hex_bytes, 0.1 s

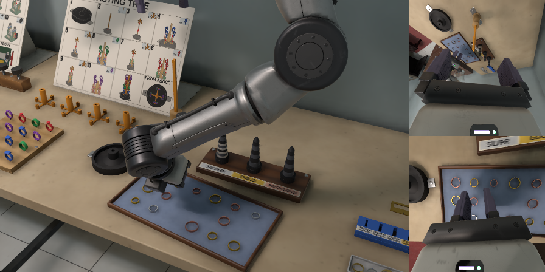R -64 606 719, 22 80 56, 93 0 -37, 27. L -98 350 1042, 10 96 -25, 92 0 38, 94. Base. Camera 670, 0 57 82, 100 0 0

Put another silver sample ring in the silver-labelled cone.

77E7A17CE800800800B55800800800800800800000800800800
